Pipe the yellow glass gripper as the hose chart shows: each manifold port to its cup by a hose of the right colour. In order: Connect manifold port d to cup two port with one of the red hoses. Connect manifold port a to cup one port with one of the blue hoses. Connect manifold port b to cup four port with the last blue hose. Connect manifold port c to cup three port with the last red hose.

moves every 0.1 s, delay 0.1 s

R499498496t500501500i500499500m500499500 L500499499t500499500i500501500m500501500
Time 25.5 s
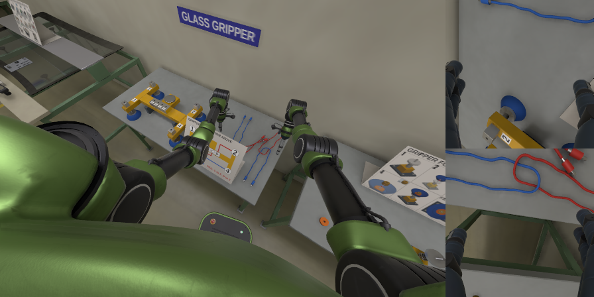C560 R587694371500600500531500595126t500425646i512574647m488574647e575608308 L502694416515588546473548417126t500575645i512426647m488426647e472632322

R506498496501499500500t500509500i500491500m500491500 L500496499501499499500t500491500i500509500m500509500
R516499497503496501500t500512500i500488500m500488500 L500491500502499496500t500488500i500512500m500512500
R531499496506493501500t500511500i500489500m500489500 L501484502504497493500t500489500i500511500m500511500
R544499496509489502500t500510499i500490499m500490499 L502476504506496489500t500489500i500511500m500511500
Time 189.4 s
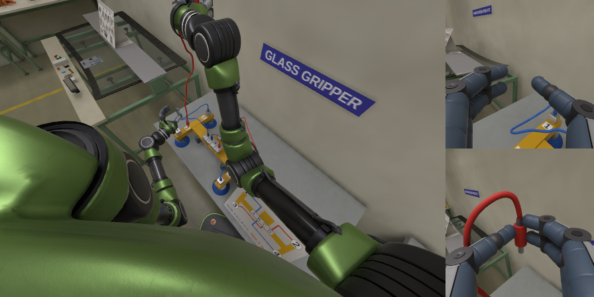C560 R482541391503500600600499497008t500487643i512511646m488513646e519615296 L432651397501493600600505499028t500523646i512478646m488478647e452657264

hold
hold
hold
hold
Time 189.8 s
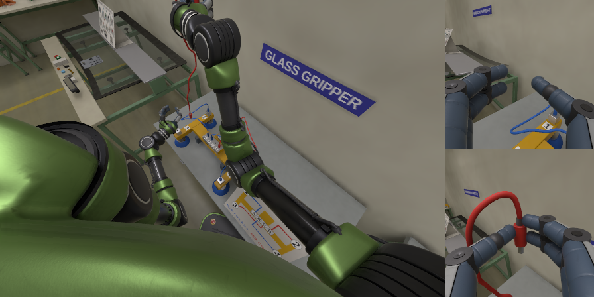C560 R482541391503500600600499497008t500487643i512511646m488513646e519615296 L432651397501493600600505499028t500523646i512478646m488478647e452657264

hold
hold
hold
hold
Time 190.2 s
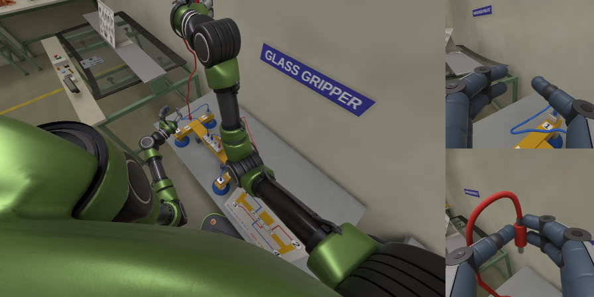C560 R482541391503500600600499497008t500487643i512511646m488513646e519615296 L432651397501493600600505499028t500523646i512478646m488478647e452657264

hold
hold
hold
hold
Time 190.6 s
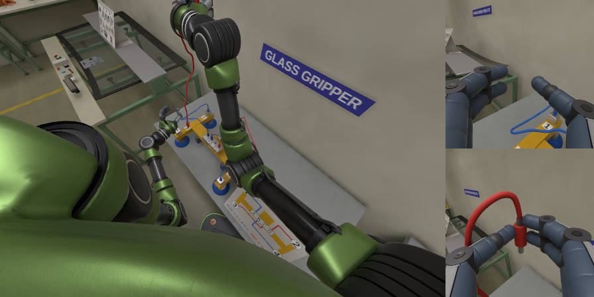C560 R482541391503500600600499497008t500487643i512511646m488513646e519615296 L432651397501493600600505499028t500523646i512478646m488478647e452657264

hold
hold
hold
hold
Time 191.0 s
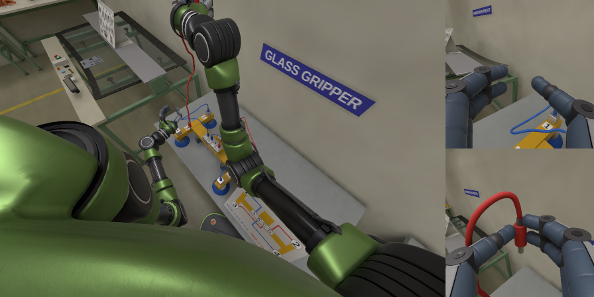C560 R482541391503500600600499497008t500487643i512511646m488513646e519615296 L432651397501493600600505499028t500523646i512478646m488478647e452657264

hold
hold
hold
hold
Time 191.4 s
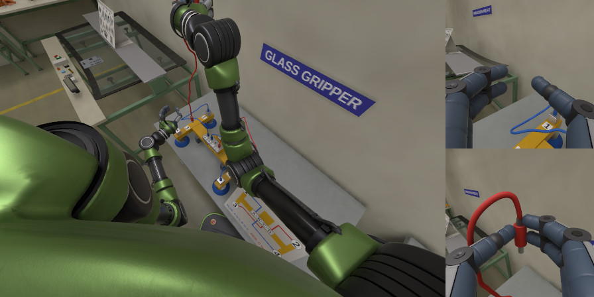C560 R482541391503500600600499497008t500487643i512511646m488513646e519615296 L432651397501493600600505499028t500523646i512478646m488478647e452657264

hold
hold
hold
B500501500
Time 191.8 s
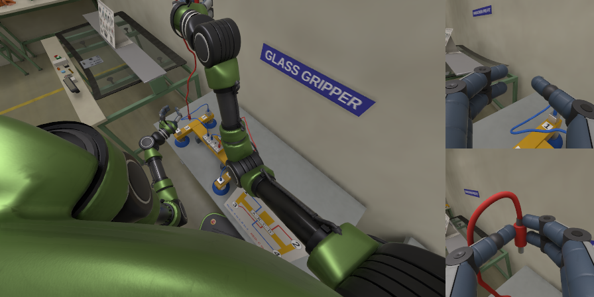C560 R482541391503500600600499497008t500487643i512511646m488513646e519615296 L432651397501493600600505499028t500523646i512478646m488478647e452657264

B499505501
B497512501
B495520502
B493527502
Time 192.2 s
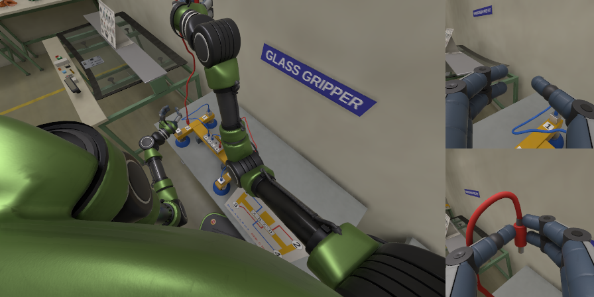C560 R481541391503500600600500497008t500487643i512511646m488513646e516615296 L431651397501493600600505499028t500523646i512478646m488478647e449657264

B491534503
B489540504
B487545505
B486550505
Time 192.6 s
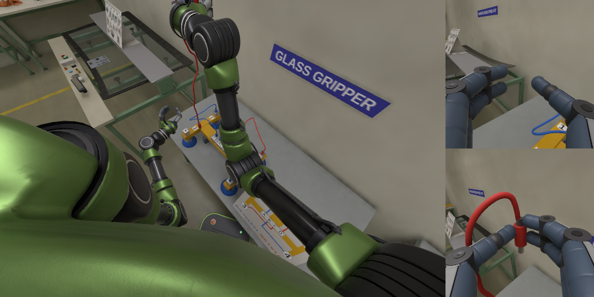C560 R481541391503500600600499497008t500487643i512511646m488513646e516615296 L431651397501493600600505499028t500523646i512478646m488478647e449657264

B486554506
B485557506
R500499499 B484559506
B483562506
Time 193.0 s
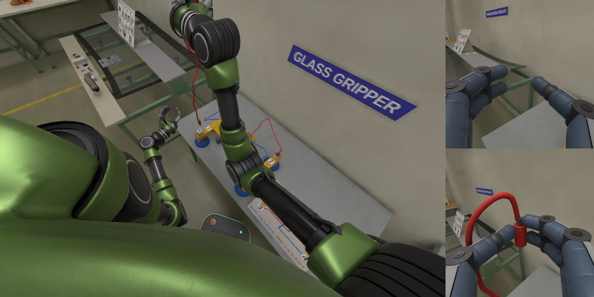C560 R481541391503500600600499497008t500487643i512511646m488513646e515615296 L431651397501493600600505499028t500523646i512478646m488478647e448657264

B483562506
B483562506
B484560506
B484559506
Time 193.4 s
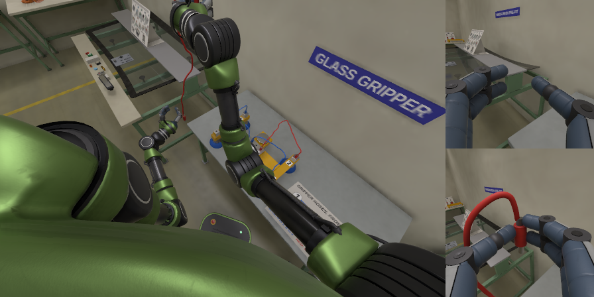C560 R482541391503500600600499497008t500487643i512511646m488513646e520615296 L432651397501493600600504499028t500523646i512478646m488478647e452657264

B485556506
B486552506
B488547505
B489542504
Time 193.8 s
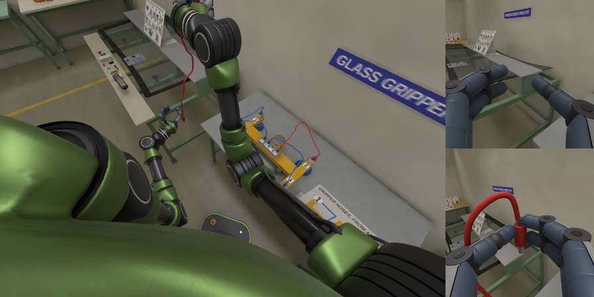C560 R482541391503500600600499497008t500487643i512511646m488513646e518615296 L432651397501493600600504499028t500523646i512478646m488478647e450657264

B490536503
B492529503
B494522502
R504499498500500501500 B496515502
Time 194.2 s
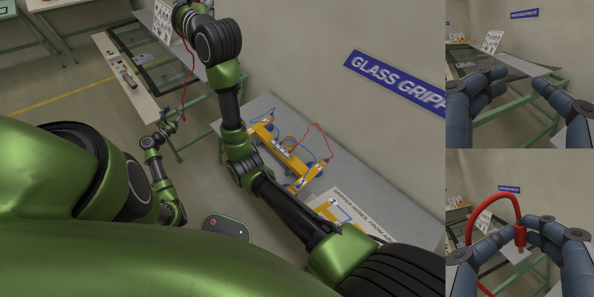C560 R483541391503500600600499497008t500487643i512511646m488513646e520615296 L432651397501493600600504499028t500523646i512478646m488478647e452657263

B498508501
R503499498
hold
hold
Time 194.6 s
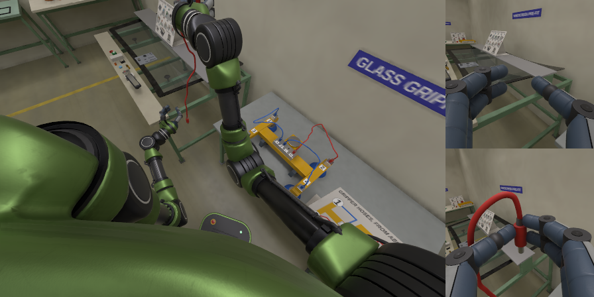C560 R483541391503500600600500497008t500487643i512511646m488513646e520615296 L432651397501493600600505499028t500523646i512478646m488478647e453657264

hold
hold
hold
hold
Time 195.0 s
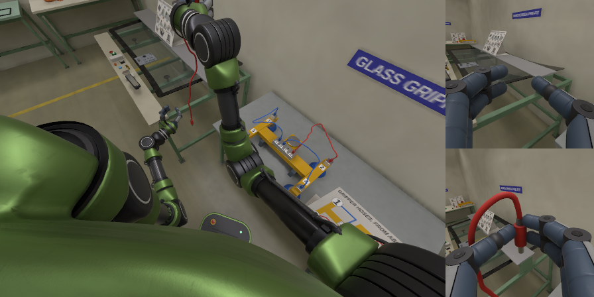C560 R482541391503500600600500497008t500487643i512511646m488513646e519615296 L431651397501493600600504499028t500523646i512478646m488478647e452657264

hold
hold
R502499498
R501501498 L501501498
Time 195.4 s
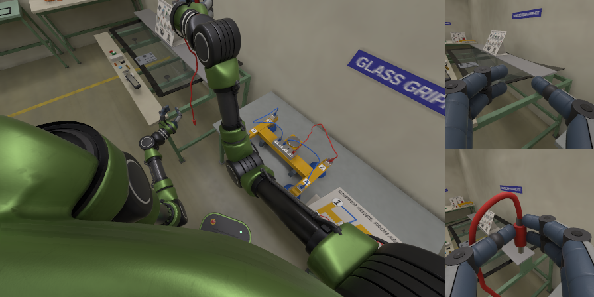C560 R482541391503500600600500497008t500487643i512511646m488513646e519615296 L432651397501493600600505499028t500523646i512478646m488478647e452657264

R500504498e500505500 L500505498e499506501
R500510498e500510500 L500510498e499511501
R500515498e500516501 L500515499e499517502
R501520498e500521501 L501519499e499522502
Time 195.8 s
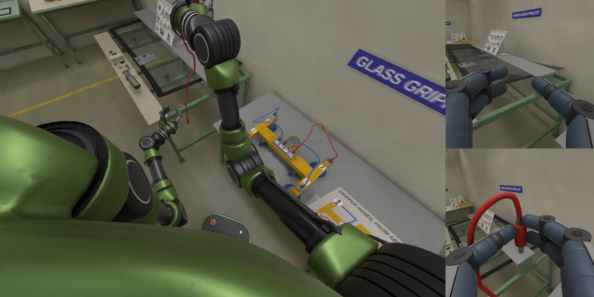C560 R482541391503500600600500497008t500487643i512511646m488513646e519616296 L431651397501493600600505499028t500523646i512478646m488478647e452657264

R502525498e500525500 L501524499e499526502
R502530498e501530499 L501529499e499528501
R501534498e502533498 L501534498e499529501
R501532497e501532498 L500533498e499529501
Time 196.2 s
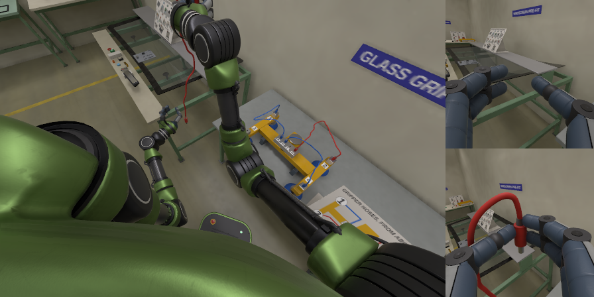C560 R482541391503500600600500497008t500487643i512511646m488513646e519617296 L431652397501493600600505499028t500523646i512478646m488478647e452658264

R501530497e500530499 L500530498e500529501
R501527497e500528500 L500528498e499529501
R501527498e500528501 L501527499e499529501
R501528498e500529501 L501528499e499529501
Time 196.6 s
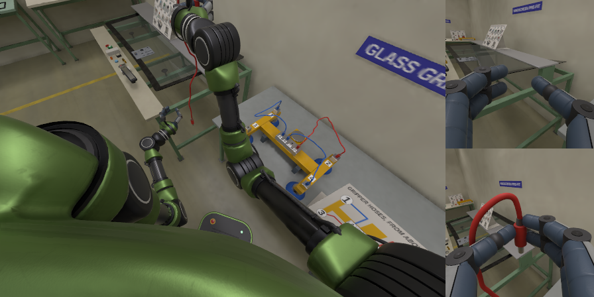C560 R482542391503500600600500497008t500487643i512511646m488513646e520617295 L431653397501493600600505499028t500523646i512478646m488478647e452658264

R501529498e500529500 L501529499e499529501
R501528498e500529500 L501528499e499529501
R501527498e500528501 L501527498e500529501
R501528498e500529501 L501528498e500529501
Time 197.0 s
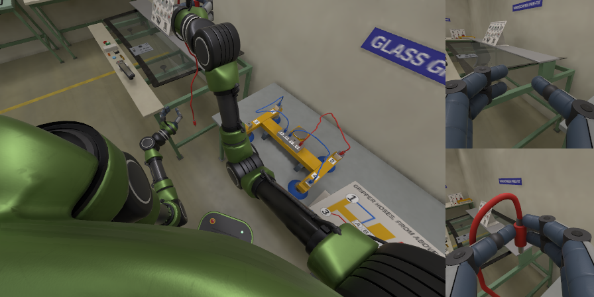C560 R482543391503500600600500497008t500487643i512511646m488513646e519617295 L431653397501493600600505499028t500523646i512478646m488478647e452658264

R501528498e500528501 L501528498e500529501
R501528498e500528501 L501528499e499529501
R501528498e500529500 L500528499e499529501
R501528498e500529500 L500528499e499529501
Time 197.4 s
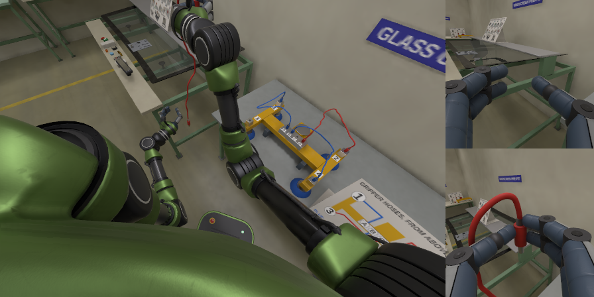C560 R482543391503500600600500497008t500487643i512511646m488513646e519617295 L432653397501493600600505499028t500523646i512478646m488478647e452658264

R501527498e500528501 L500527499e499529501
R501528498e500529500 L501528498e500529501
R501528498e500528501 L501527498e500529501
R501529498e500529500 L501529498e500529501
